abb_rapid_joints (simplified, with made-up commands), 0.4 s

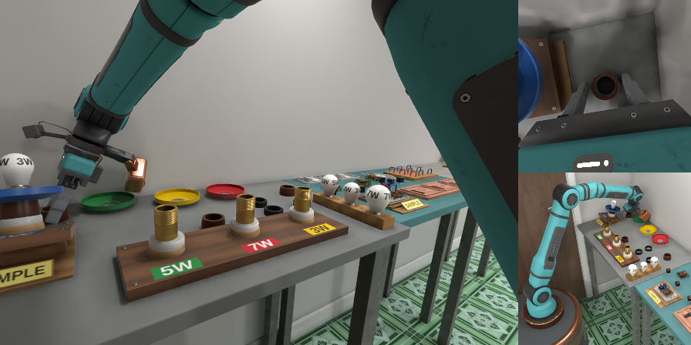R joints -17 26 86 28 66 88, 843 338 775, -6 43 -90, 99 13 -1, 61. Camera 226 237 978, 84 -50 -21, -50 -87 5
MoveAbsJ [-16.9,26.4,86.4,28.4,65.5,88.0], v10, fine, tool0;
g_MoveTo 60.8;

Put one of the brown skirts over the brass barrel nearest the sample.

MoveAbsJ [-16.9,26.3,86.6,28.4,65.2,87.8], v10, fine, tool0;
g_MoveTo 40.8;
